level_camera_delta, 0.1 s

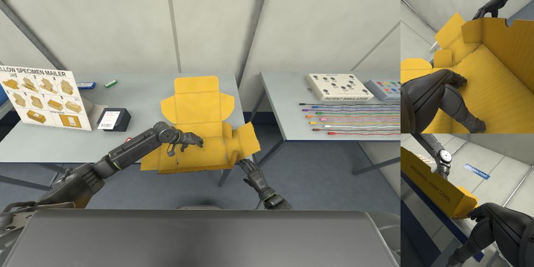R 194 624 193, -33 69 65, -31 -72 62, 81, tips 13 -11 103, 17 87 105, 3 88 106, -11 90 102, -24 87 86. L -42 621 310, 3 100 1, -96 3 -28, 81, tips 13 9 102, 18 -89 104, 1 -92 105, -11 -90 102, -24 -88 86. Base. Head 0 57. Camera 1414, 0 84 54, 100 0 0

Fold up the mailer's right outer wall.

R488478502486481492500t500500500i501504498m500504499r500500500l500501500 L499510497499500499500t503497500i500500500m504503501r500500500 B500500500
